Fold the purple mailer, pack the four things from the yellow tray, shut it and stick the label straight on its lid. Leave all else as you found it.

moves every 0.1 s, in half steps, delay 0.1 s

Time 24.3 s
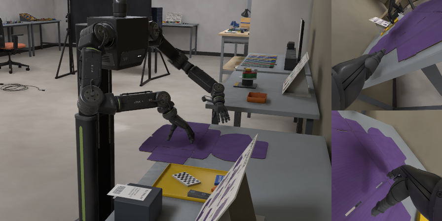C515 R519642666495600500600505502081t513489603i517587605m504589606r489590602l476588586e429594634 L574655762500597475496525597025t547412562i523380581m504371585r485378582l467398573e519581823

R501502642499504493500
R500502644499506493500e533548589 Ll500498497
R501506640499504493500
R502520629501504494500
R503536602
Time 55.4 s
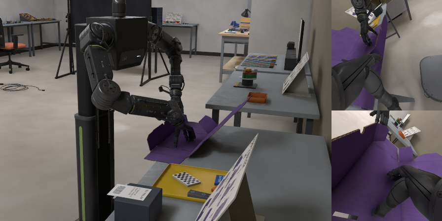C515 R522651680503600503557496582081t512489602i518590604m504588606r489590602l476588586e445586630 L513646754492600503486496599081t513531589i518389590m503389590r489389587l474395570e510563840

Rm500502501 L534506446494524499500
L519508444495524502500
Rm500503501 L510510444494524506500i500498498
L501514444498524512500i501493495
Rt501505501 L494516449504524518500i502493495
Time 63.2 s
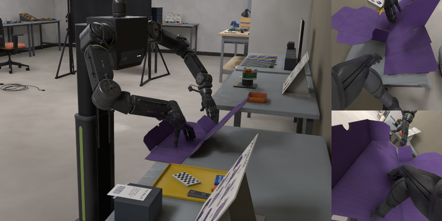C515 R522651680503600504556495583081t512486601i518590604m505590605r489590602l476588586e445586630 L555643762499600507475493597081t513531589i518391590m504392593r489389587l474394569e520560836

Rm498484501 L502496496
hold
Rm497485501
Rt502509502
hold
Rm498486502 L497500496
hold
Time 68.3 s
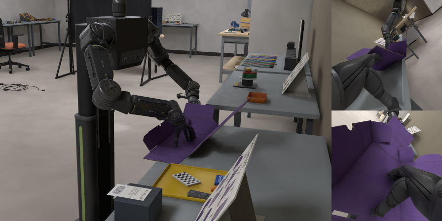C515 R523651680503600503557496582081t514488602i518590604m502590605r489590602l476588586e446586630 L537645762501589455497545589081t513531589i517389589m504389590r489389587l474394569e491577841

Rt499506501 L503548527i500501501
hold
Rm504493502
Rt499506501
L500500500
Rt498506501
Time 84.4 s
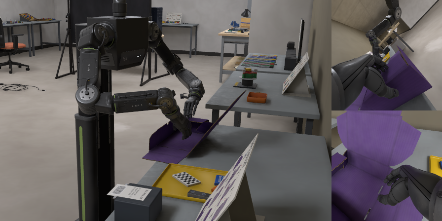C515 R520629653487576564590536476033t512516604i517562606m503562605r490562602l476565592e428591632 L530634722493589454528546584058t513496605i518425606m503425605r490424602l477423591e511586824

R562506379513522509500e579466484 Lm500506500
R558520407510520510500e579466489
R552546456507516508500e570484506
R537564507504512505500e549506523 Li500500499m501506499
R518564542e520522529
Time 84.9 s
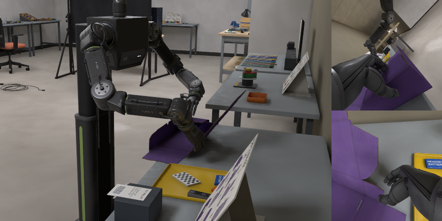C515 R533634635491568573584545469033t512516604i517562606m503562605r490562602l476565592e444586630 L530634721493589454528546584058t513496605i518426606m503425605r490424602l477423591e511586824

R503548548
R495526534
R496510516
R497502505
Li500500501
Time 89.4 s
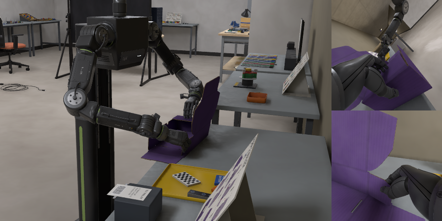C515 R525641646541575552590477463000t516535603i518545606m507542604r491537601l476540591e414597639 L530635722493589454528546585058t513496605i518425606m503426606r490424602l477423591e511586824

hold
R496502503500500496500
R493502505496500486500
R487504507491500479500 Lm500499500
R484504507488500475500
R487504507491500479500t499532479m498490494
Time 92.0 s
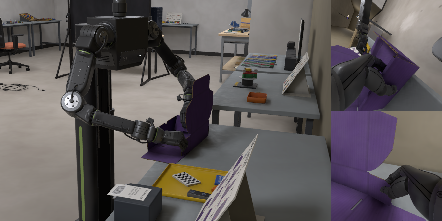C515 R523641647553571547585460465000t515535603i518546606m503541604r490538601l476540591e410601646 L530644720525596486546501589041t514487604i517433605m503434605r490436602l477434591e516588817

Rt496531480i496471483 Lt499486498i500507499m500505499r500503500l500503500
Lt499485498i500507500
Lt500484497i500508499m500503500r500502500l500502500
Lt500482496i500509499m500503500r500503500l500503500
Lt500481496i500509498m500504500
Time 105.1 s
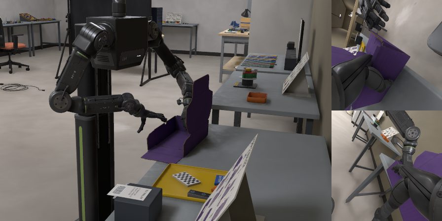C515 R487646710520597514580476555081t513469589i518610590m503611591r489611588l474605569e391603667 L532649722532594488547495588003t512473603i517457605m505457604r489459602l477460591e515589817

R512502495
hold
hold
R503502499 L495522504498500495500
R501502498 L492526507495498488500
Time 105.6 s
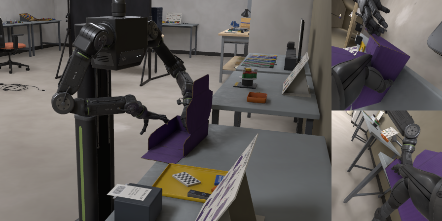C515 R490646710521597514579475556081t513469589i518610590m503611591r489611588l475605570e394604666 L532649722532594488547495588003t512473603i517457605m505457604r489459602l477460591e515589817

L492526507495498488500
Rl499501499
hold
hold
hold
L492526507495502493500
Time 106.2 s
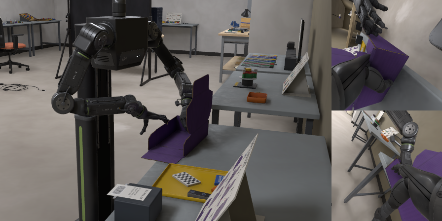C515 R489646709521597514579475556081t513469589i518610590m503611591r489611588l474606569e393604666 L532650723538592486546494589003t511473603i517457605m505457604r489458602l477460591e513590818

L489528508492502486500
L489530508492502486500
hold
hold
Rl499499501 L493528508
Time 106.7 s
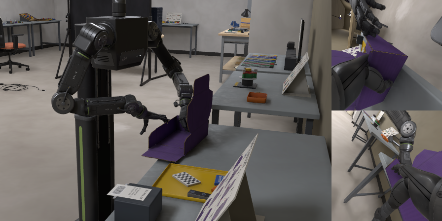C515 R489646710521597514579475556081t513469589i518610590m503611591r489611588l474606568e393604666 L532650723543589485545494589003t510474603i517458604m505458604r490459601l477460591e511591819

hold
hold
R500502500l499499502 L496518507497504510500
R497502501l499498503 L498510508500504521500
Rl499498502 L498508508
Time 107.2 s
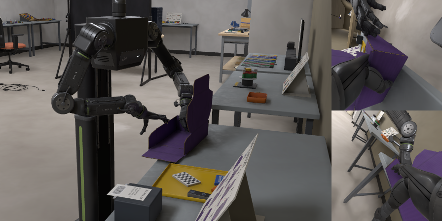C515 R489646710521597514579475556081t513469589i518610590m503611591r489611588l474606568e393604666 L532650723540591485545494589003t510474603i517458604m505458604r490459601l477460591e511590819

R497500501 L496508507499502511500
Rl499498502
hold
hold
Rl499499502
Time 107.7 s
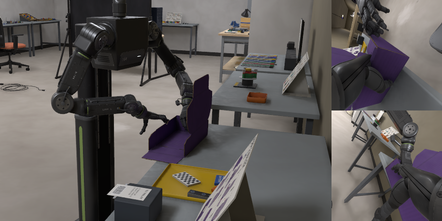C515 R489646710520597514579475556081t513469589i518610590m503611591r489611588l474606569e393604666 L532649723534593485546497589003t510473603i517457605m505458604r489459601l478460591e514589819

R497502501l499498503
R494502503
R492502502
R494502503l499498503
hold
Rl500498503
Rl501498503
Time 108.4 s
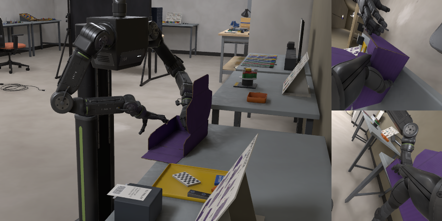C515 R488646710520597514580475555081t513469589i518610590m503611591r489611588l473606569e392603667 L531649723534593485546497589003t510473603i517457605m505458604r489459601l478460591e514588819

hold
R499496502t500502502i500496503m500497502r500496503l502496504
R497472501t500508507i500490508m500491507r500491507l503493508
R499444502499500502500t500511509i500487510m500488509r500487509l503490510
R516430495498498508500t500510507i500487509m500488509r500488509l502492508
R539432487497498514500t500507504i500486508m500488508r500488508l501490508
R562444479494498519500t500504502i500491505m500489506r500490505l500491507
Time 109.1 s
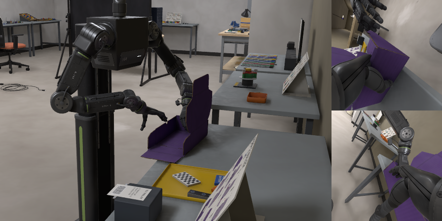C515 R488639710519597514580477556081t512478597i518598600m503600599r489599597l476597579e393604667 L531649723534593485546497589003t510473603i517457605m505458604r489459601l478460591e514588819

R573456476494498524500t500504502i500494503m500494503l500495504
R574476477494496524500t500505503m500496501l500496503e622524485
R566496479495496522500t500507504e609510471
R545524484t500500499i500497501m500498501e568502476
R521544491496500507500t500515503i499491503m500494501e524500486
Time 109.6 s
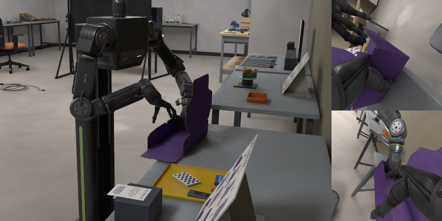C515 R502632705503599510581492558081t512486602i518588605m503589605r489589602l477588586e415610664 L531649723534593485546497589003t510473603i517457605m505458604r489459601l478460591e514588819

R497542501t500503501i499500500m500499500
R483524506t500509503i500497501m500498500
R479508509t500517502i500493501m500496500
R482502508t501528502i500486503m500492501
R488500505t500493499i500505499m500502500r500498500
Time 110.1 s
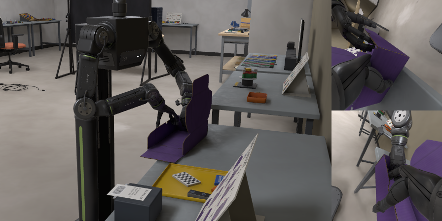C515 R503638705500600508581496558073t512498605i517582606m504585605r489589602l477587586e416609663 L531649723534593485546497589003t510473603i517457605m505458604r489459601l478460591e514588819

R496502500501502498500t500483498i501511497m500506500r500499500
R521508479504510489500i501513496m500507499
R546516459507518479500i501509497
R564522442507524470500t500497499i500502499
R572524435508528468500i500498501
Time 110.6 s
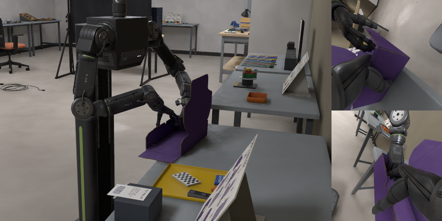C515 R505639703505599510583490554081t513492604i518591604m504588605r489588602l477587586e414609663 L531649723534593485547498588003t510473603i517457605m505457604r489458602l478459591e514588819

R573526433508530465500i500497501
R571526438508528468500
R550520455506520476500
R528512474503512486500t498502500
hold
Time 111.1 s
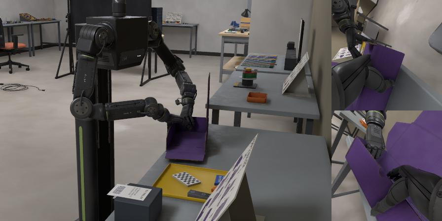C515 R520644691529595513588469536081t514489603i518588604m504588605r489588602l477587586e414609663 L532649724534593487545496589003t514475604i517457605m505460603r490462600l478460591e514588819

R504502497t497502500
Rt497502501
Rt497503501
R495498504500494504500
R484494516499488511500 L495508497
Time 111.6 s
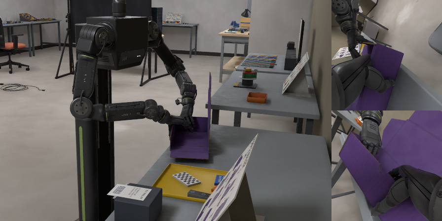C515 R521644689532594512588466534081t513489603i518588604m504588605r489588602l477587586e414609664 L532649724534593487545496589003t515475604i517457605m505461603r490462600l478460591e514588819

R473488528498484517500
R464484537496482520500e503500499 L495506497
R459482537495480522500e504500500
R458480539495480522500e508500498
R459480537495480522500t501499500 Li499521488m499507495
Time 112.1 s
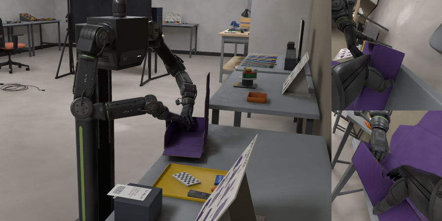C515 R515642694521597512587476543081t511492604i518588604m504588605r489588602l477587586e414609663 L532649723534593486546497589003t514473603i517456605m505459603r490462600l478460591e514588819

R461482538495480522500t502498500
R462482536495482522500
R463484534496482520500
R471486527497486514500
hold
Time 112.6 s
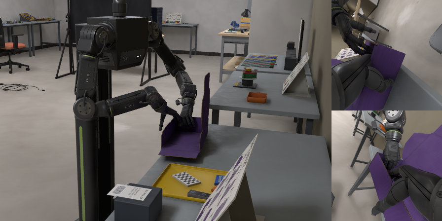C515 R507639702504599510583491556081t513491604i518588604m504588605r489588602l477587586e417609662 L531649723533593485546498589003t514473603i517456605m503459603r490462600l478460591e514588819

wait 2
R497500501 Lt505465481m501508496r500501500
hold
Ri500499500
R494500503
R488500505499500502500 Lm501508495r501502499
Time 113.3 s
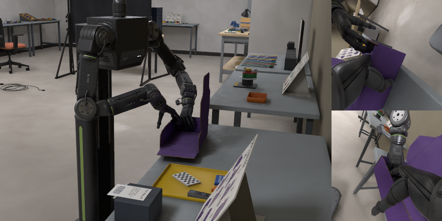C515 R505638704500600509581494559081t513490604i517588604m504588605r489588602l477587586e418609661 L531649723533593485546498589003t514473603i517456605m503459603r490462600l478460591e514588819

R484500507
R482500508
R482500508i501499500
R482500508i501498501
Ri501497501
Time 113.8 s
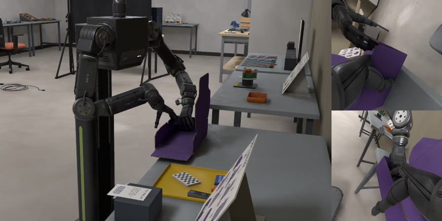C515 R502638705499600509581495559081t513490603i517588604m504588605r489588602l477587586e416609662 L531649723533593485547498588003t514473603i517456605m504458603r490461601l478460591e514588819

Ri501495501
Ri502494502
Ri502493502
Ri502492502
Ri501492502
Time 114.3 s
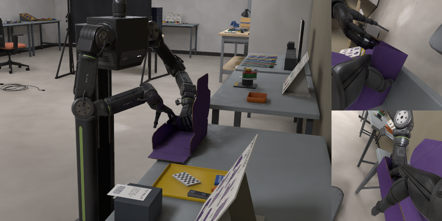C515 R501638706499600509581495558081t513490604i517586605m504588605r489588602l477587586e415609662 L531649723533593485547498588003t514473603i517456605m504458604r490460601l478460591e514588819

R498486499498500499500i501492502 L501508503
R500464500i501491502 L501512503
R495448504500498496500e513494477
R485448515503496490500e502490471 Lt506466481m500510494r500505497
R472464526506492485500
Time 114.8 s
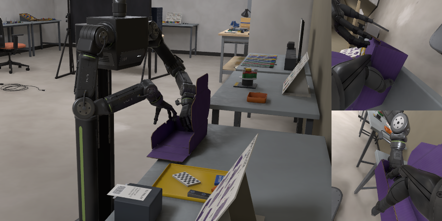C515 R501632706501600509581494558081t513490604i517579607m504588605r489588602l477587586e416609661 L531649723533593485547498588003t513473603i517456605m504458603r490460601l478460591e514588819

R459486537506488481500i500503500
R451504544508486477500i499510498
R447518546508486477500i499511498
R455532539509488480500
R469548527505492487500i500504499
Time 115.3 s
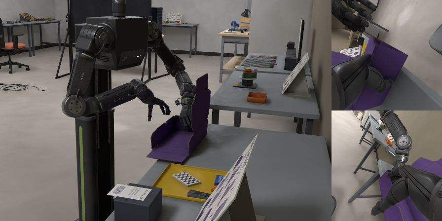C515 R492631714514598514574480564081t513490604i518586605m504588605r489588602l477587586e407606658 L531649723533593485547498588003t513473603i517456605m503458603r489461601l478460591e514588819

R486560513
R495566504 Lt507465482
R504554500
R516532495
R523512495
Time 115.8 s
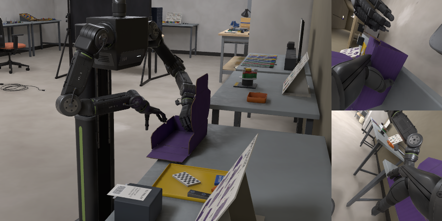C515 R490642716518597516571476566081t513490604i518588605m504588605r489588602l477587586e401605658 L531649723533593485547498588003t513473603i517456605m503458603r489461601l478460591e514588819

R526502494
R518500496
R511500497
Rl498501499
hold
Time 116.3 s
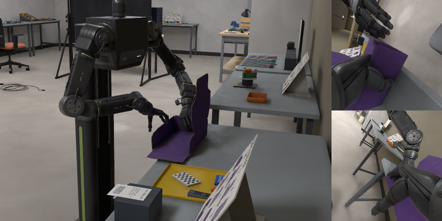C515 R493643715518597516571476566081t513490604i518588605m504588605r489588602l478586587e405605658 L531649723533593485547498588003t513473604i517456605m503458603r489461601l478460591e514588819

Rl497502499
hold
Rl496503498 Lt508465481m502510494r502505498
Rl496504498 L502508501
R503500499l495504498 L502506501
L502502501
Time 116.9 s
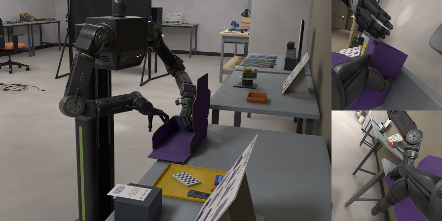C515 R494643715518597516571476566081t513490604i518588605m504588605r489588602l478585587e405605658 L531649723533593485547497588003t514473604i517457605m502459603r490461601l478460591e514588819

Rl496504498 L501500503
R503500499 Lm502510494
Rl497503498 L498500499
L498500499
Lm500508495
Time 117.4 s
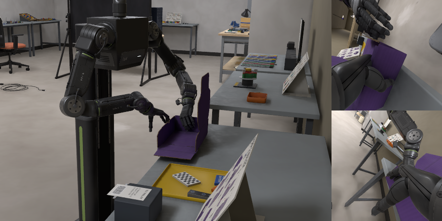C515 R494643715518597516571476566081t513490604i518588605m504588605r489588602l476588586e405606658 L531649724533593485547497588003t515473604i517457605m504459603r490462600l478460591e515588819

Rl498502498
hold
R488488493t500504501i500495501m500494500r500493500l500496502 Lt504465481m498506497
R466464479t500510501i500489501m500488500r500488500l501491504 L496502500502500501500
R459438459502500501500t500510501i500488500m500488500r500487500l502489505 L496504500503500499500
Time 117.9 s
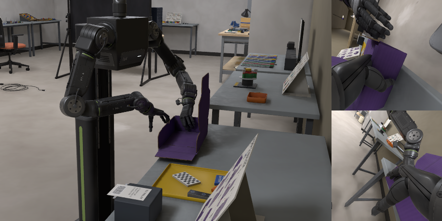C515 R494643715518597516571476566081t513491604i518587605m504587605r489587602l475586587e405605658 L532649724533593485547497588003t516473604i517457605m506459603r490463600l478460591e515588819

R473414442504504502500t500511500i500490500m500494500r500494500l501495502 L496506500505500498500m499508495
R499414424509510505500t500510500i500497500m500498500r500497500l500499500 L496506498505500498500
R524432406516520509500t499500500i500498500m500498500r500498500l499500500e502466442 L498508499505500498500
R540458394523528513500t500501500i500499500m500496500 L497508501
R547480389526534514500t500513499i500493500m500496500
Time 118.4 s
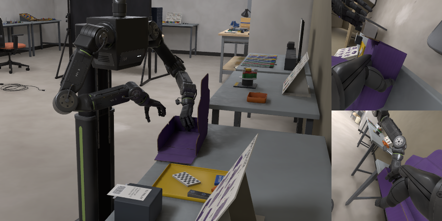C515 R491628703517597519575475561057t513506605i518574606m504576605r490575602l477574592e401598646 L531649723534593488546494588003t516473604i517457605m506459603r490463600l478460591e515589818

R550492388528536515500t500501500i500499500m500498500
R552496389527536517500t500505500i500497500m500497500
R552498389527536517500t500494500i500503500m499500500l500501500
R551498391527536517500m500501500
R551498391526536514500
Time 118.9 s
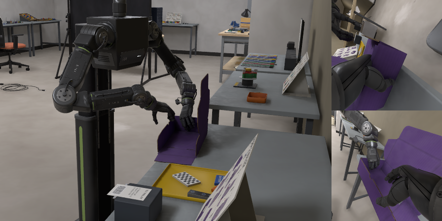C515 R501625680512593535590476535049t513509605i518571606m503572605r490574602l477574592e404593637 L531649723535593489546493588003t516473604i517457605m506459603r490463600l478460591e515589818

R549498390526536514500m500501500
R549498390526536514500
R548500392525536516500
R548500392525536516500
R548498392525536516500
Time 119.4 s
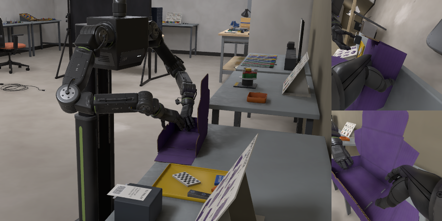C515 R512625657512586550598483507054t513506605i518573606m503573605r490574602l477575592e410591634 L531649723535593489546493588003t516473604i517457605m506459603r490463600l478460591e515589818

R557504401525534516500
R570514415524532515500
R581526444517526511500
R583534477508516507500
R569532504
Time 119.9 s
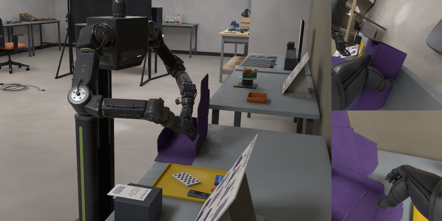C515 R525627637516577562598495481054t513506605i518573606m503573605r490574602l477575592e423592633 L531649723535593489546493588003t516473604i517457605m506459603r490463600l478460591e515589818

R542520512 Li499519489r501504498
hold
hold
hold
R453496502
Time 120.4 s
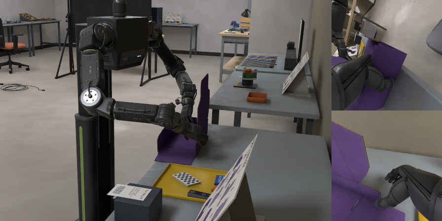C515 R534631638517576562597496478054t513506605i518573606m503573605r490574602l477575592e432594635 L531649723535593489546493588003t516473604i517457605m506459603r491463600l478460591e515589818

R414494507497500496500
R412498540488498489500
R444506581477494480500 L497506501500500500500
R482514616469490474500e450532545
R504516633466490470500e471542561
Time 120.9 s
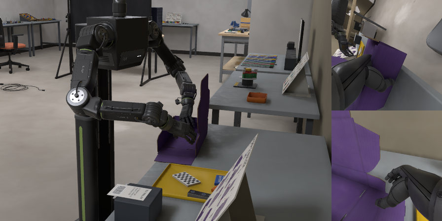C515 R522631642521579557597490479055t513506605i518573606m503573605r490574602l477575592e418594635 L531649723535593489546493588003t516473604i517457605m506459603r491463600l478460591e515589818

R514516636465490469500e484548575
R516516637465490469500e489550586
R515516634465490469500e494550597
R517518635465490469500
R520520634468492471500
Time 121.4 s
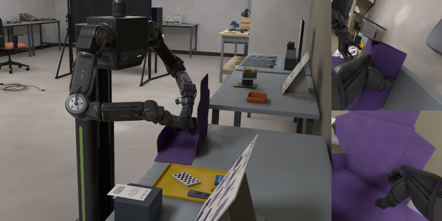C515 R525635669535586538593465492055t513506605i518573606m503573605r490574602l477575592e414604651 L531649723535593490546493588003t516473604i517457605m506459603r491463600l478460591e515589818

R526522635471494475500
R532524632480496482500
R540526630
R540524618 L499508502i499518490m498509494r500504497
R539520599
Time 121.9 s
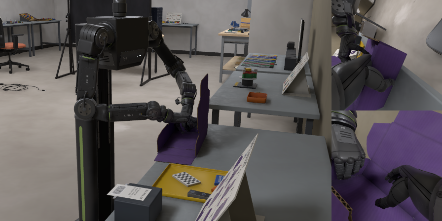C515 R531640697548585523587450504055t513506605i518573606m503573605r490574602l477575592e417612676 L531649723535593489546493588003t516473604i517457605m506459603r491463600l478460591e515589818

R534512562
R530506528
R528502504
R523500495 Li499520489m501510494
R519500495
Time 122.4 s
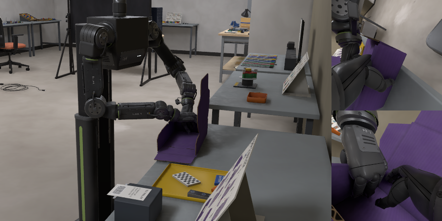C515 R539643710548585523587450504055t513506605i518573606m503573605r490574602l477575592e425613688 L531649723534593489546493588003t515473604i517456605m503459602r490463600l478460591e515589818

R516500495l500501500
R512500495
hold
hold
R502500496l498503499
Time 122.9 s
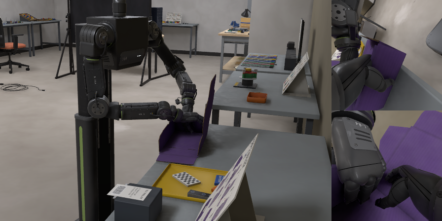C515 R542643709548585523586450504054t513506605i518573606m503573605r491572602l478573592e428613687 L531649723534593490546492588003t515473604i517456605m504459603r490463600l478460591e515589817

Rr498502501
Rr498503501
R494500490l498504499
R482498479r498504500l498505498
R470496467l497505498 L497508501
R461494463l498503499 L497512501
R465494469r501499500l500501500 L497516501
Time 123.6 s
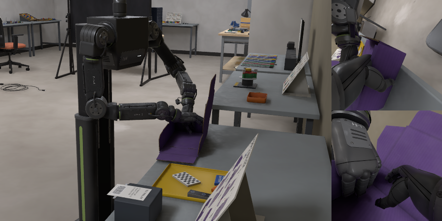C515 R539642706548585523587450504055t513506605i518573606m503573605r488575602l476575592e426613685 L531649723534593490546493588003t515473604i517456605m504459603r490463600l478460591e515589818

R477496480 L497520501
Rl501500500 L497522501t503464479m500506497r500500501
hold
Rl500499500
Lr500502499
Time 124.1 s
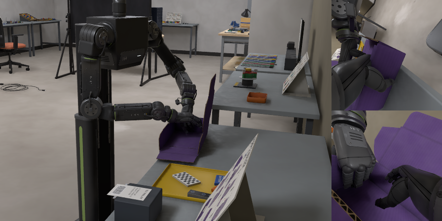C515 R535642703548585523587450504055t513506605i518573606m503573605r490574603l477576592e421613681 L531650723534593490546493588002t515473604i517457605m504460603r490463601l478460591e515589817

hold
hold
hold
R501500498
R502500496
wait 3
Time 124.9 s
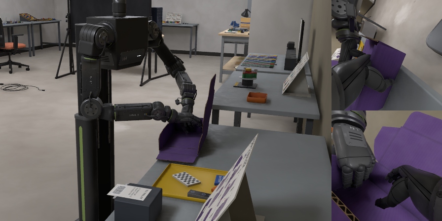C515 R536642703548585523587450504055t513506605i518573606m503573605r490574603l477575591e421613681 L531650723534593490546493588002t515473604i517457605m504460603r489463600l478460591e515589817

L499522502
L499526502
hold
hold
L499526502500502500500
R503502499
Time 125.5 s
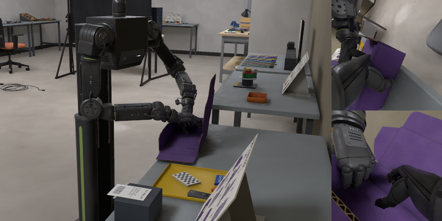C515 R535642703548585523586450504055t513506605i518573606m503573605r490574603l477575591e421613681 L531650723534593490546493588002t515473604i517457604m504460603r490463600l478460591e515589817

hold
hold
R486490458
R474482419
R466474383504500505500
